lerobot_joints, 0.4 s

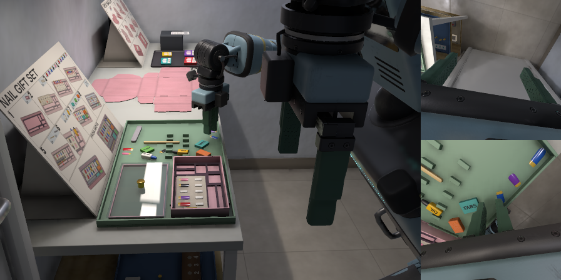R joints 149 81 -103 115 -82 97 73, 436 -432 43, 0 1 -100, -64 -77 -1, 18. L joints 27 141 47 99 146 -103 42, 387 261 333, 0 0 -100, 0 100 0, 110. Torso joints 248. Base. Camera 494 582 536, -5 -88 -46, -100 5 2
{"right_j1.pos": 149.1, "right_j2.pos": 81.5, "right_j3.pos": -102.7, "right_j4.pos": 114.7, "right_j5.pos": -82.4, "right_j6.pos": 96.9, "right_j7.pos": 72.8, "right_grip.pos": 16, "left_j1.pos": 27.0, "left_j2.pos": 140.8, "left_j3.pos": 46.7, "left_j4.pos": 98.7, "left_j5.pos": 145.7, "left_j6.pos": -102.6, "left_j7.pos": 41.9, "left_grip.pos": 100, "t1.pos": 248.1, "forward.pos": 0.0, "left.pos": 0.0, "turn_left.pos": 0.0}

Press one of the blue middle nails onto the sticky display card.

{"right_j1.pos": 148.1, "right_j2.pos": 83.8, "right_j3.pos": -102.6, "right_j4.pos": 114.1, "right_j5.pos": -84.3, "right_j6.pos": 97.0, "right_j7.pos": 66.8, "right_grip.pos": 16, "left_j1.pos": 26.9, "left_j2.pos": 140.8, "left_j3.pos": 46.7, "left_j4.pos": 98.6, "left_j5.pos": 145.7, "left_j6.pos": -102.6, "left_j7.pos": 41.9, "left_grip.pos": 100, "t1.pos": 248.1, "forward.pos": 0.1, "left.pos": 0.0, "turn_left.pos": 0.0}
